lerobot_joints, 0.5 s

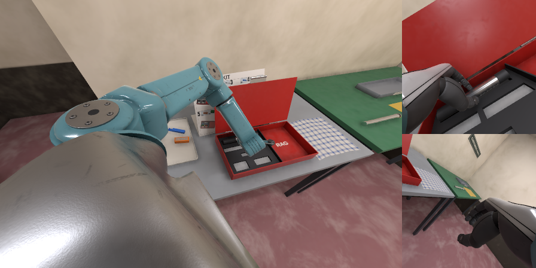R joints 57 62 -64 121 -160 57 -116, 540 -251 174, 34 3 -94, 94 9 34, 37, tips 15 21 124, 21 73 125, 4 73 125. L joints 91 33 -131 97 -142 87 -18, 523 329 39, 32 16 -94, -30 -92 -25, 11, tips 16 -29 124, 15 -64 125, 7 -45 62. Torso joints 328. Base. Head 57 49. Camera 103 65 581, 36 55 -75, 84 -54 0
{"right_j1.pos": 56.6, "right_j2.pos": 61.8, "right_j3.pos": -64.4, "right_j4.pos": 120.5, "right_j5.pos": -159.5, "right_j6.pos": 56.6, "right_j7.pos": -115.6, "right_grip.pos": 38, "right_thumb_x.pos": 15.3, "right_thumb_y.pos": 20.8, "right_thumb_z.pos": 123.9, "right_index_x.pos": 21.0, "right_index_y.pos": 72.9, "right_index_z.pos": 125.1, "right_middle_x.pos": 4.2, "right_middle_y.pos": 72.5, "right_middle_z.pos": 125.1, "left_j1.pos": 91.1, "left_j2.pos": 33.0, "left_j3.pos": -131.2, "left_j4.pos": 96.6, "left_j5.pos": -141.9, "left_j6.pos": 87.5, "left_j7.pos": -17.8, "left_grip.pos": 11, "left_thumb_x.pos": 16.1, "left_thumb_y.pos": -29.1, "left_thumb_z.pos": 124.0, "left_index_x.pos": 15.2, "left_index_y.pos": -64.3, "left_index_z.pos": 125.4, "left_middle_x.pos": 6.9, "left_middle_y.pos": -45.3, "left_middle_z.pos": 62.4, "t1.pos": 328.1, "forward.pos": 0.0, "left.pos": 0.0, "turn_left.pos": 0.0, "pan.pos": 57.0, "tilt.pos": 48.9}

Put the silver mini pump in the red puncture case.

{"right_j1.pos": 56.6, "right_j2.pos": 61.8, "right_j3.pos": -64.4, "right_j4.pos": 120.6, "right_j5.pos": -159.5, "right_j6.pos": 56.6, "right_j7.pos": -115.6, "right_grip.pos": 39, "right_thumb_x.pos": 15.4, "right_thumb_y.pos": 20.6, "right_thumb_z.pos": 123.9, "right_index_x.pos": 21.0, "right_index_y.pos": 73.1, "right_index_z.pos": 125.1, "right_middle_x.pos": 4.2, "right_middle_y.pos": 72.7, "right_middle_z.pos": 125.1, "left_j1.pos": 91.1, "left_j2.pos": 32.9, "left_j3.pos": -131.2, "left_j4.pos": 96.7, "left_j5.pos": -141.9, "left_j6.pos": 87.6, "left_j7.pos": -17.7, "left_grip.pos": 19, "left_thumb_x.pos": 16.0, "left_thumb_y.pos": -23.9, "left_thumb_z.pos": 123.9, "left_index_x.pos": 15.2, "left_index_y.pos": -69.4, "left_index_z.pos": 125.2, "left_middle_x.pos": 6.9, "left_middle_y.pos": -44.3, "left_middle_z.pos": 67.4, "t1.pos": 328.1, "forward.pos": 0.1, "left.pos": -0.3, "turn_left.pos": 0.0, "pan.pos": 56.9, "tilt.pos": 48.9}
